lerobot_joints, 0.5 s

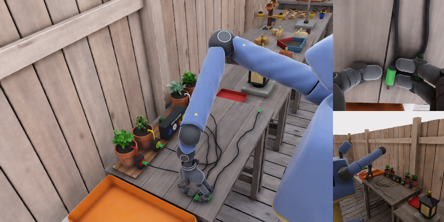R joints 114 -13 -111 109 -55 20 14, 451 288 854, -12 -3 -99, -95 -30 12, 20, tips 0 -22 157, 15 21 160, -15 21 160. Torso joints 609. Base. Camera -112 859 1913, 63 -52 -58, -70 -71 -12
{"j1.pos": 114.1, "j2.pos": -13.1, "j3.pos": -111.3, "j4.pos": 108.8, "j5.pos": -55.2, "j6.pos": 20.4, "j7.pos": 14.4, "grip.pos": 13, "thumb_x.pos": 0.0, "thumb_y.pos": -21.9, "thumb_z.pos": 157.4, "index_x.pos": 15.2, "index_y.pos": 20.8, "index_z.pos": 159.7, "middle_x.pos": -15.2, "middle_y.pos": 21.2, "middle_z.pos": 160.3, "t1.pos": 608.9, "forward.pos": 0.0, "left.pos": 0.0, "turn_left.pos": 0.0}

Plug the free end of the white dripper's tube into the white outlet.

{"j1.pos": 113.9, "j2.pos": -13.1, "j3.pos": -111.4, "j4.pos": 108.8, "j5.pos": -55.2, "j6.pos": 20.4, "j7.pos": 14.3, "grip.pos": 6, "thumb_x.pos": 0.0, "thumb_y.pos": -16.9, "thumb_z.pos": 158.5, "index_x.pos": 15.2, "index_y.pos": 13.0, "index_z.pos": 159.6, "middle_x.pos": -15.2, "middle_y.pos": 12.2, "middle_z.pos": 159.3, "t1.pos": 608.7, "forward.pos": -0.1, "left.pos": 0.0, "turn_left.pos": 0.0}
